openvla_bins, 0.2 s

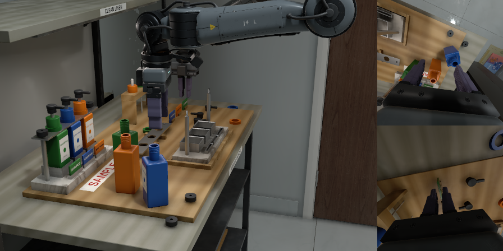R -13 -118 1817, 0 94 34, 96 9 -28, 15. L -69 -19 1136, 0 94 34, -12 34 -93, 72. Base. Camera 580, 0 -94 -34

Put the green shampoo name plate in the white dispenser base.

127 128 128 128 128 128 41 128 128 128 128 128 128 197 128 128 128
